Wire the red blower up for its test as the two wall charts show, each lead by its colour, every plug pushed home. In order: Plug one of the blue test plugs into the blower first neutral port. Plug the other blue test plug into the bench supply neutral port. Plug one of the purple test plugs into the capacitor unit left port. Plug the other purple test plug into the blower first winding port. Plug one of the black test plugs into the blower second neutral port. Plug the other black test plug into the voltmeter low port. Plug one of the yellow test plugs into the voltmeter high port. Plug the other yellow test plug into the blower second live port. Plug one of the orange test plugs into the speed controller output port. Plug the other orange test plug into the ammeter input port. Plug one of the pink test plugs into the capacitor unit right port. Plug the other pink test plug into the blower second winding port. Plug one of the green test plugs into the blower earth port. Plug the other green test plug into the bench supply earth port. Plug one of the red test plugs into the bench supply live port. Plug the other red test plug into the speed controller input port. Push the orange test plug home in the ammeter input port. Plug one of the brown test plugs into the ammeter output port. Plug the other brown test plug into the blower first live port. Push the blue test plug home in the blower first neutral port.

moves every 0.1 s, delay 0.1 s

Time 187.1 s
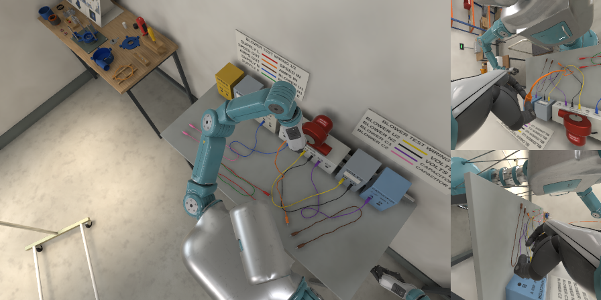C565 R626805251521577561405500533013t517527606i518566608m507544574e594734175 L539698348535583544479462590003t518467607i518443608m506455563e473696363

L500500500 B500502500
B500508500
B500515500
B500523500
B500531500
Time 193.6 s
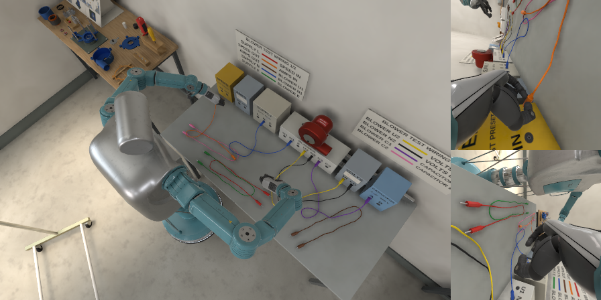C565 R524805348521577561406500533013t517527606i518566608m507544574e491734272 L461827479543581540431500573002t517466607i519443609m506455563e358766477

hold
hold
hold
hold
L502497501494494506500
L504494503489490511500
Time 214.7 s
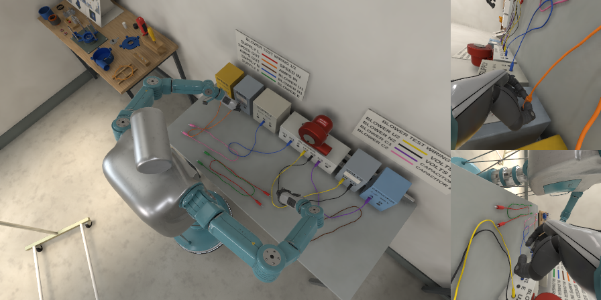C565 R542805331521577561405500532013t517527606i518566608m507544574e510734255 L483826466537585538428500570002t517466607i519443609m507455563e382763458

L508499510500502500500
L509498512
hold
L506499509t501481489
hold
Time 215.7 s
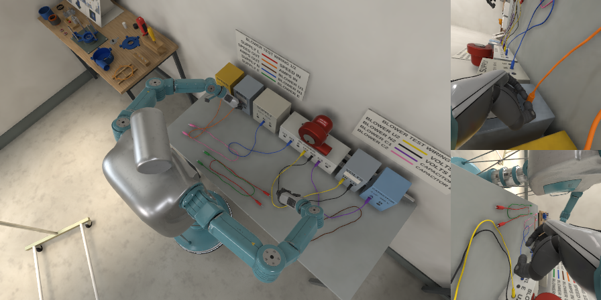C565 R542805331521577561405500532013t517527606i518566608m507544574e510734255 L485826469538585537430500571002t518466607i519443608m507455563e385765457

R470503524500493500500 L499500499t500501500i501500500
R462503529500491500500 Li500499500
R456504535500488500500 Lt500503500i500498500
R452504538500486500500 L499499499t500503500i499497500
R451505540501484500500 L496493497t500505500i499495499e495492504
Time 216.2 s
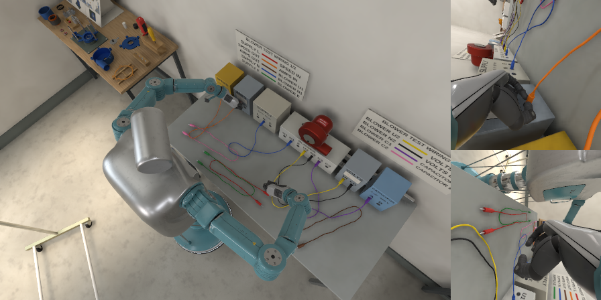C565 R525806344513577563402500519013t517527606i518566608m507544574e511739256 L485826469538585537430500571003t518467607i519443609m507455563e385764458

R450505540501482500500 L492486495t500506500i499491499m500501505e490486507
R450504539500481501500 L484480494t499504500i499493499m500502507
R450504539500481500500 L474477495m500501509
R450505540500480500500 L460480500500502499500
R450505540500480500500 L449487506501505499500m500499505
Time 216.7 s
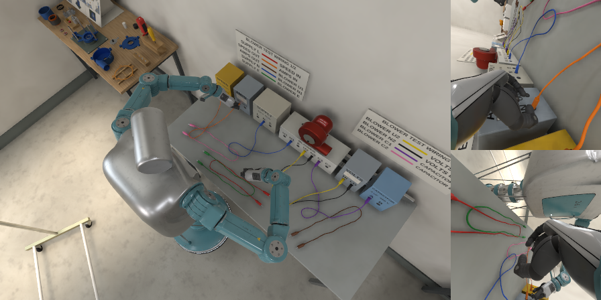C565 R497809364492576564401500487013t517527606i518566608m507544574e515767270 L479818466538585537430500571013t517473607i517434608m507457569e376758461

R450505540499480500500 L443491511501507499500
R450504540500479500500 L442493512501508498500
R450504540500479500500e497521569 L441494512501509498500
R449505539500480500500 L441494512501509498500
R449505539500481500500 L441493513501509498500
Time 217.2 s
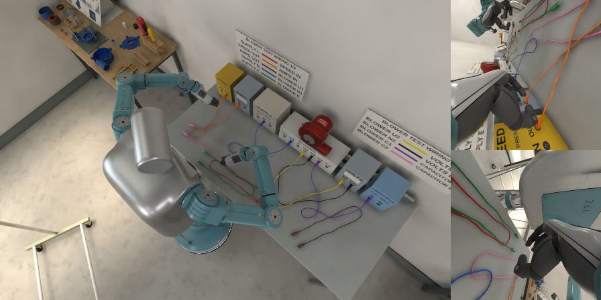C565 R469812384469577556413500451013t517527606i518566608m507544574e515785303 L450812470545582535438500579013t517473607i517433608m507456574e348755460

R450504540500482500500 L441493513502510497500
R450504540500483500500 L441493513502510497500
R450504540500484500500 L441493513501510497500
R453504537501487500500 L441493513501509497500
R458504533501490500500 L443494513501508498500
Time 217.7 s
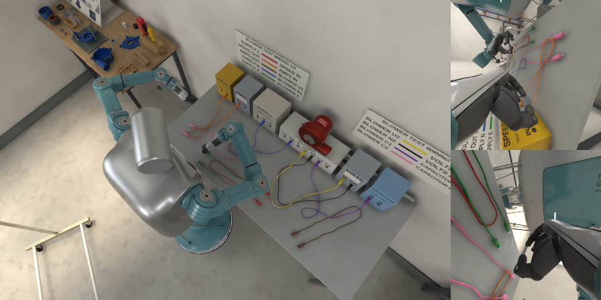C565 R442814403452577542433499426013t517527606i518566608m507544574e501789339 L419808475554579529452500588013t517473607i517433608m507456574e325749451

R465503527501493500500 L447494512501507498500
R473502521500495500500e481488528 L453495510500506498500
R485501512e492490516 L461495508500504499500
L470497506500503500500
R500500500501500500500 L483498504
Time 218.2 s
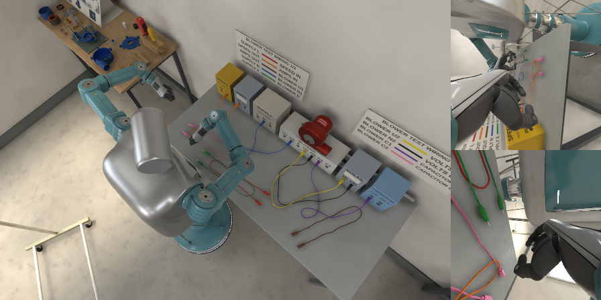C565 R424816415447577536443499418013t517527606i518566608m507544574e488784356 L393805479560576524463500593013t517473607i517433608m507456574e314742443

hold
hold
hold
hold
B500505500
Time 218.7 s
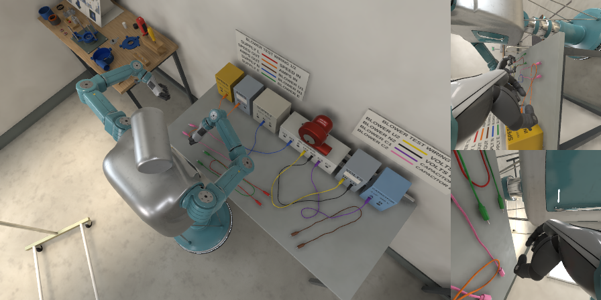C565 R424816415447577537443500418013t517527606i518566608m507544574e488784356 L388805480560577523464500593013t517473607i517433608m507456574e313741442

B500517501
B499532501
B499543501
B499547501
B499542501
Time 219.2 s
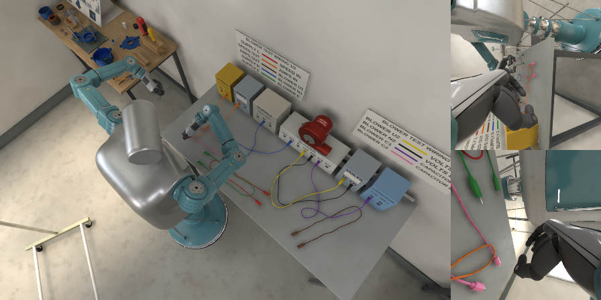C565 R413816426447576536444500417013t517527606i518566608m507544574e479784365 L377805490560577523464500593013t517473607i517433608m507456574e304741450

B500529501
hold
hold
hold
hold
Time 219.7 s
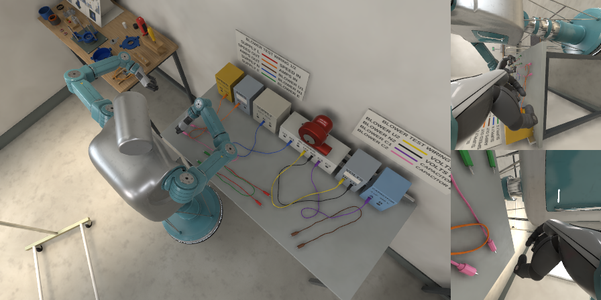C565 R406816432447577536444500417013t517527606i518566608m507544574e470784374 L370804497560577523464500593013t517473607i517433608m507456574e294741459

hold
hold
hold
R500510500e501499500
R499520501e502499500
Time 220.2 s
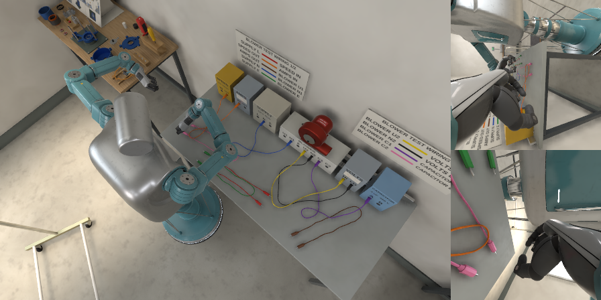C565 R406816432447576536444500417013t517527606i518566608m507544574e470784374 L370805497560577523464500593013t517473607i517433608m507456574e295741458

R500524501e503498500
R501522500e502497500
R501518500e501498501
R500514500e500499501
R500508500
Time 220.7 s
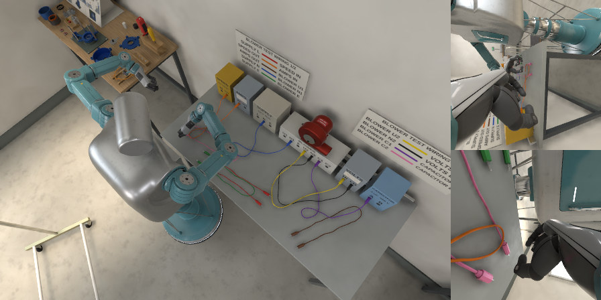C565 R406827433447577536444500417013t517527606i518566608m507544574e471783374 L370805497560577523464500593013t517473607i517433608m507456574e294741458

hold
hold
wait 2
R499509500500502500500e501500499
R499518499500504500500e500504496
R500522499500504500500e498507495
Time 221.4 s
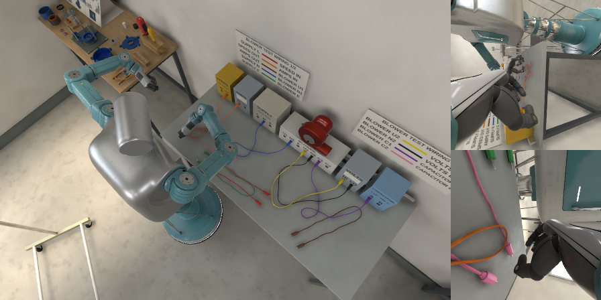C565 R406830433447577537443500418013t517527606i518566608m507544574e471783374 L370805497560577523464500593013t517473607i517433608m507456574e294741458

R500521499500503500500e498506497
R499517500e498503499
R500512500
R500506500
hold
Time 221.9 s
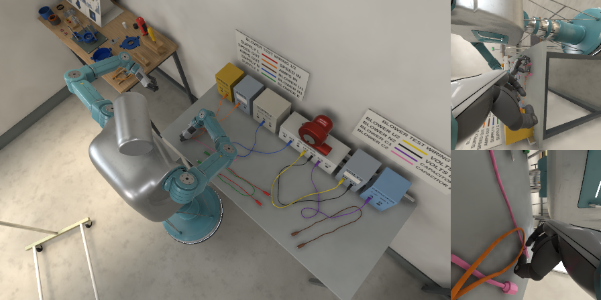C565 R406839432449576539439500421013t517527606i518566608m507544574e470786373 L370805497560577523464500593013t517473607i517433608m507456574e295741458

hold
Rt500502500i500498500
Rt500504500i500496500
hold
Rt501504500i501496500
Ri501496500
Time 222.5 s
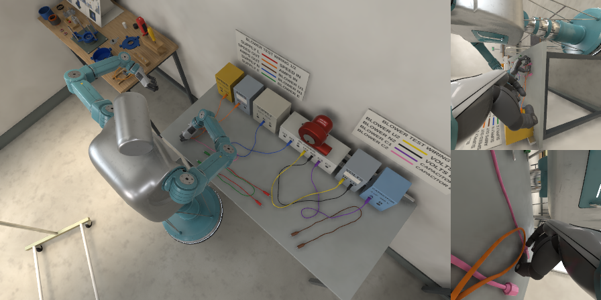C565 R405839432449576539439500421007t517531606i518563607m507544574e470786373 L370805497560577523464500593013t517473607i517433608m507456574e295741458

Ri501496500
Rt500502501i500496501
Rt500502501i500496501
Rt500503501i500496501
Rt501501499i501498499
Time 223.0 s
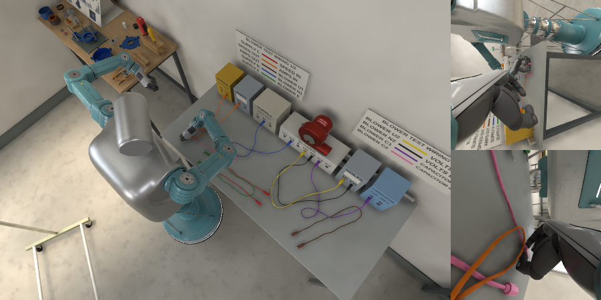C565 R405839432449576539439500420003t517534607i518559608m507544574e470786373 L370805497560577523464500593013t517473607i517433608m507456574e295741458

Rt502508495i502492495m500500497
Rt503514491i503486491
Rt502515491i503485491m500500497
R501502500t502517491i503484491m500500497
Rm500500497
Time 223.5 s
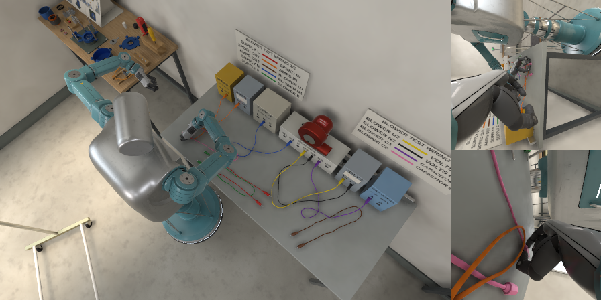C565 R405839432449576539439500421002t517534606i518559607m507544570e470786373 L370805497560577523464500593013t517473607i517433608m507456574e295741458

Rm500500497
Rm500500497
hold
R499497499m500500497
R497488497
R496476493500502500500t502515491i503485491m500500497
R497467488500504500500t501511494i502489494m500500497
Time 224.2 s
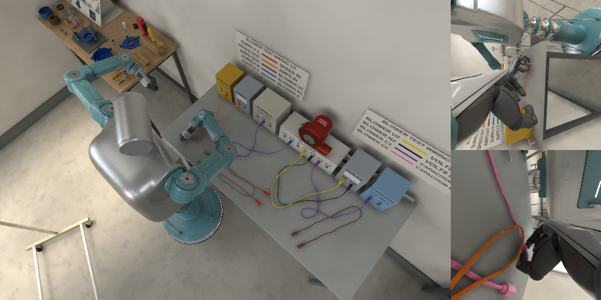C565 R405836432449577539439500421002t518534606i518558608m507544565e472785372 L370805497560577523464500593013t517473607i517433608m507456574e295741458

R505464482500507500500t501507496i502493496
R519464476500510500500t501508495i502492495m500501498e537489471
R532470473500513501500t501510494i502490494e541488461
R542477475500514501500t501512494i502489493m500501500
R545486482500513501500t501513493i501487492
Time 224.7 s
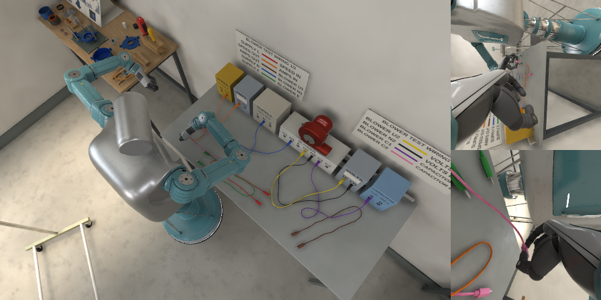C565 R412820422456577547428501431002t518534606i519558608m507545562e487780360 L370805497560577523464500593013t517473607i517433608m507456574e295741458

R544493490499511501500t502515492i502486491
R539498496499508501500t502516491i498485490
R533500499500506500500t503511495i496489493
R523501499t503507497i499491495m500500499
R511500499500501500500t503505497i499493495
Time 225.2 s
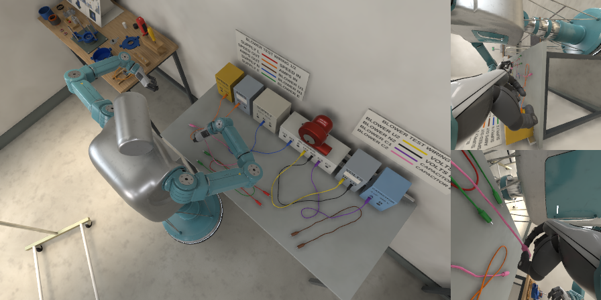C565 R434816418465576554416500445001t516536605i521558608m507545562e498778344 L370805497560577523464500593013t517473607i517433608m507456574e295741458

Rt503506497
Rm500500501
hold
hold
B500498500
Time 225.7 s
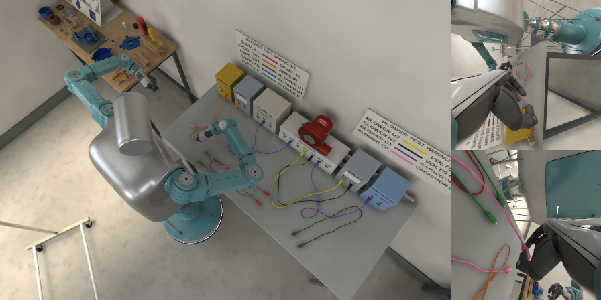C565 R437816418465576554416500446002t518534606i518558607m507545562e498777342 L370805497560577523464500593013t517473607i517433608m507456574e295741458

B500494500
B500487500
B500479500
B500472500
B500465500
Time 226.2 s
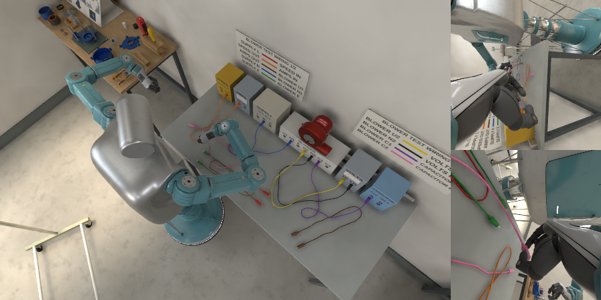C565 R440816414465577554416500446002t518534606i518558607m507545563e502777339 L373805494560577523464500593013t517473607i517433608m507456574e298741455

B500458500
B500452500
B500447499
B500443499
B500438500
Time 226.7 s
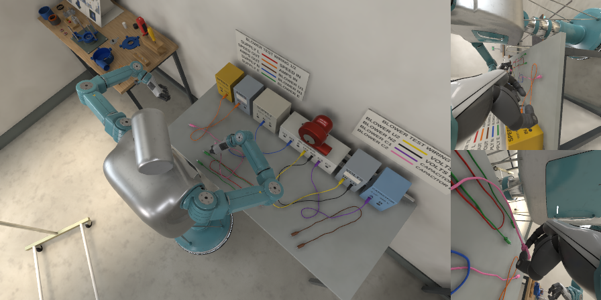C565 R458816397465576554416500446002t518534606i518558607m507545563e520777322 L391805477560577523464500593013t517473607i517433608m507456574e316741438

B500435500
B500433500
B500431500
B500430499
B500430499
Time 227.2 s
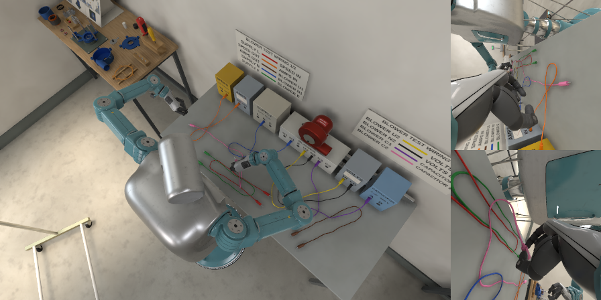C565 R484816372465576554416500446002t518534606i518558607m507545563e546777297 L417805452560577523464500593013t517473607i517433608m507456574e342741413

B500431500
B500432500
B500435500
B500438500
B500442499
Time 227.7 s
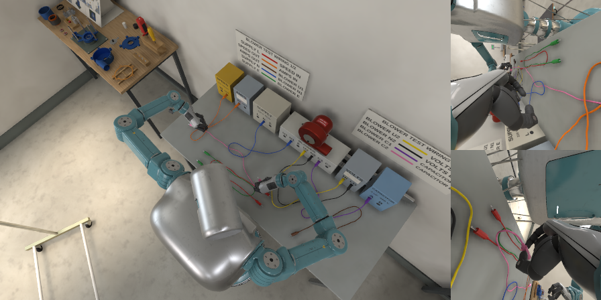C565 R512816346465576554416500446002t518534606i518558607m507545563e574777270 L445805425560577523464500593013t517473607i517433608m507456574e370741387

B500447499
B500453500
B500459500
B500465500
B500472500
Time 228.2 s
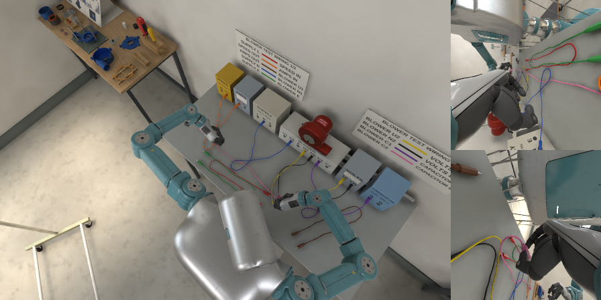C565 R533816326465576555415500447002t518534606i518558607m507545563e594777251 L466805406560577523464500593013t517473607i517433608m507456574e391741368

B500479500
B500486500
hold
Rt499507497
hold
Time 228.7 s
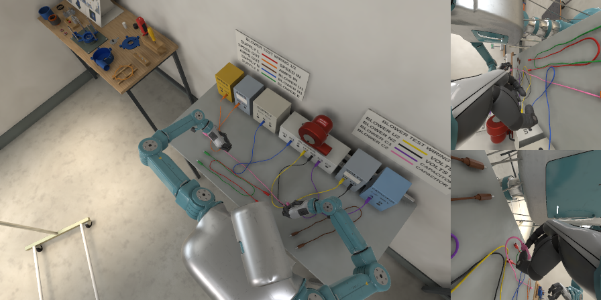C565 R540816319465576555415500447002t518534606i518558607m507545563e601777244 L473804398560577523464500593013t517473607i517433608m507456574e398741360

hold
hold
hold
hold
R511500497500503500500
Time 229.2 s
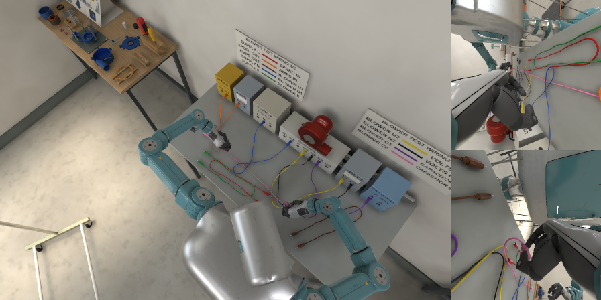C565 R540816319465576554415500447002t517534606i518558607m507545563e601777244 L473805399560577523464500593013t517473607i517433608m507456574e398741361

R524501494499506500500
R536501490499509501500
R544501489499513502500
R552502487499518502500
R557503485498522502500e507490458
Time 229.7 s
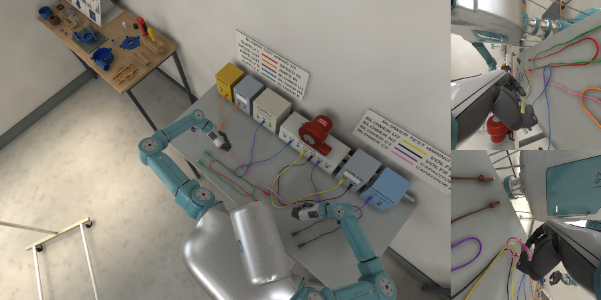C565 R554816316472577558409498458002t517534606i518558607m507545563e604776234 L473805399560577523464500593013t517473607i517433608m507456574e398741361

R559502484498525503500e505488458
R559502485498527503500e502489460
R557503485498528503500e499490464
R557503485499528503500e498490469
R558503485499527503500
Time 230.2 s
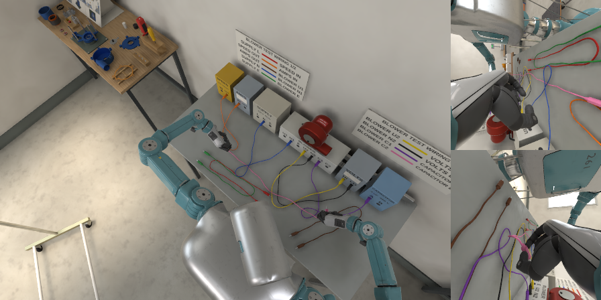C565 R585817310495578562400492502002t517534606i518558607m507545563e607771213 L473805399560577523464500593013t517473607i517433608m507456574e398741361

R558503485500527503500
R558504486500526503500
R558506488500524503500
R555510498500521502500
R549515510501518502500t501509496i502491495e502508517
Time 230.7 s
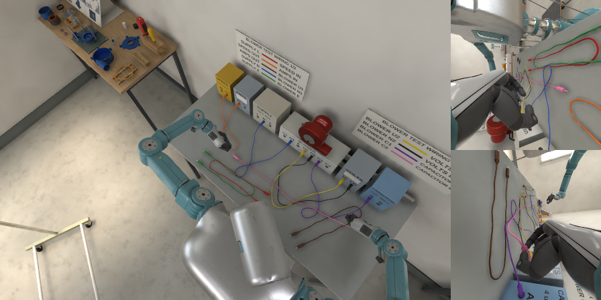C565 R617819303520579558413487548002t517534606i518558607m507545563e605768202 L473805399560577523464500593013t517473607i517433608m507456574e398741361

R538516520501513501500t501510495i502489494
R529514523500508500500t501512494i503488493
R520509521500504500500t501514493i503487492
R514505516t501515492i502485490
R507501509t502513493i497487491
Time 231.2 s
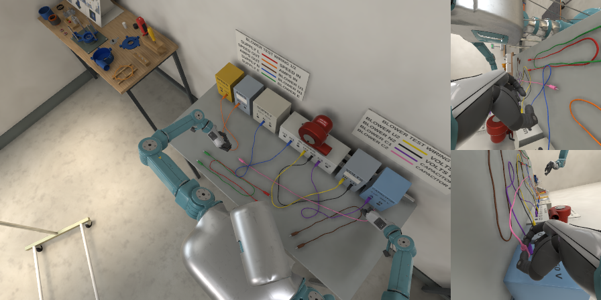C565 R636826312529580553425484565001t517535605i524557607m507545563e606773215 L473805399560577523464500593013t517473607i517433608m507456574e398741361

R502500503t503509496i501489493m500500499
Rt503506497i501493495
Rt502506498
hold
Rm500500501
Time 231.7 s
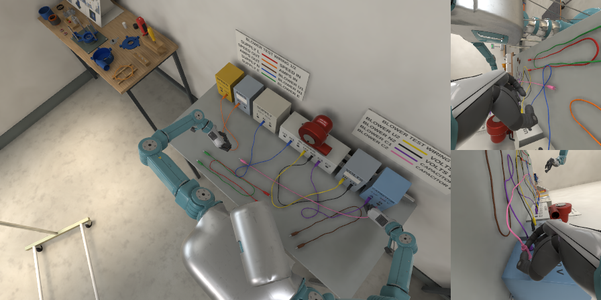C565 R638827314529579553425484565002t517534606i518558607m507545562e606774218 L473805399560577523464500593013t517473607i517433608m507456574e398741361

hold
hold
R501502502493498505500
R503503503488496510500
R504501505491497508500t501508496i502492495
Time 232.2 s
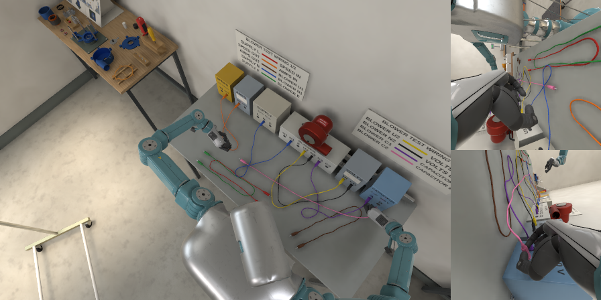C565 R638827314525584549425485564002t517534606i518558607m507545563e607772224 L473805399560577523464500593013t517473607i517433608m507456574e398741361

R504500505t501507497i501493496
R506499504
R506499504500499500500i501493496
R505500504t501508497i502492496
Rt501510496i502491495
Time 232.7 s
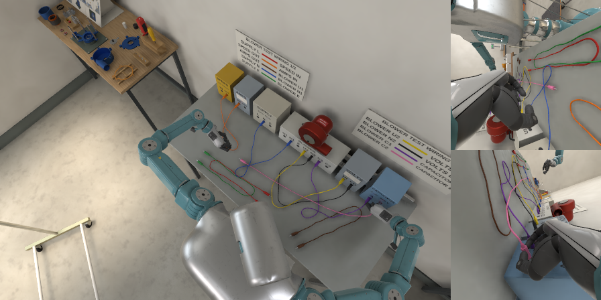C565 R640828316519588544424485563002t518534606i518558607m507545563e607772230 L473805399560577523464500593013t517473607i517433608m507456574e398741361

Rt500511495i502489494
Rt500513493i502487492
Rt501514492i503486491
Rt501516491i503484490
hold
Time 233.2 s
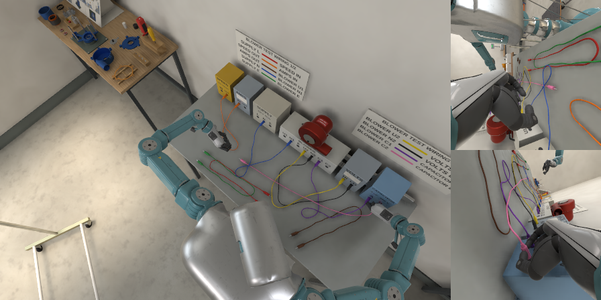C565 R640828316519588544424485563002t518535606i518558607m507545563e607772231 L473805399560577523464500593013t517473607i517433608m507456574e398741361

hold
R500500500505501496500
R500500500510502491500
R500500500511502490500t500514492i502486491
R500499500509502492500t499510495i501490493m500500499
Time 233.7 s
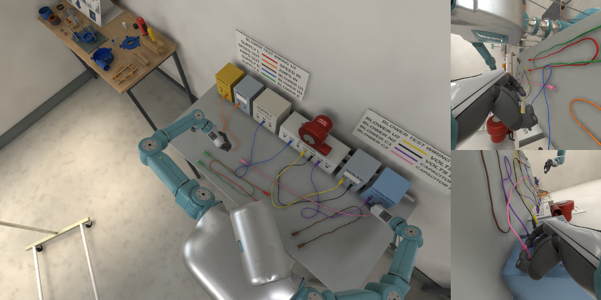C565 R641828316525583550424485563002t519535606i520557607m507545563e606773227 L473805399560577523464500593013t517473607i517433608m507456574e398741361

R501499500501501499500t499507496i501492495e501498497
R502499501495499505500t500509495i502490494e505491511
R501499501495499505500t500511494i502489493
Rt500513493i502487492m500500501
R501500500499500501500t500515492i502486491
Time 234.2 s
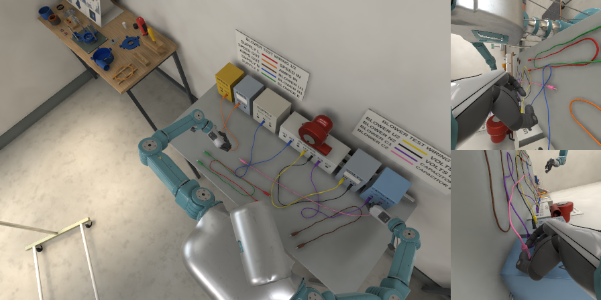C565 R641827317526582551424485563002t519534606i520558607m507545562e607773225 L473805399560577523464500593013t517473607i517433608m507456574e398741361

Rt501516491i502485490
hold
hold
hold
hold
